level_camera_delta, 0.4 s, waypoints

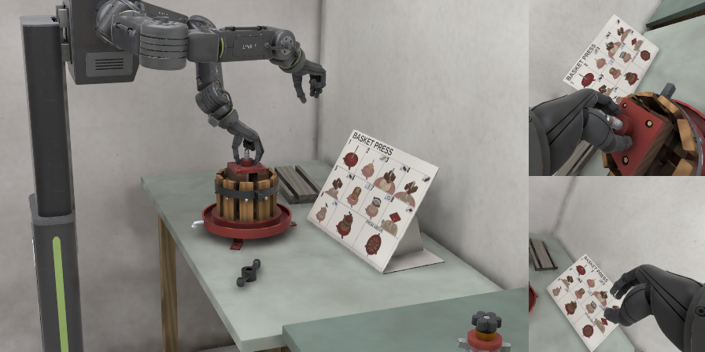R 110 398 1873, 13 96 24, 72 -26 65, 23, tips 12 21 105, 20 57 105, 6 57 105, -8 34 55, -18 32 50. L -44 638 2122, 1 100 2, -100 1 0, 32, tips 13 -15 105, 20 -60 106, 5 -60 106, -9 -36 47, -18 -35 42. Base. Camera 847, 0 31 95, 100 -1 0

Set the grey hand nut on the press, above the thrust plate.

R500500500500500500500t500500500i500499500m500500500r500500500l500500500 L500500500500500500514t500506500i500491500m500492500r500501504l500502503 B500500500
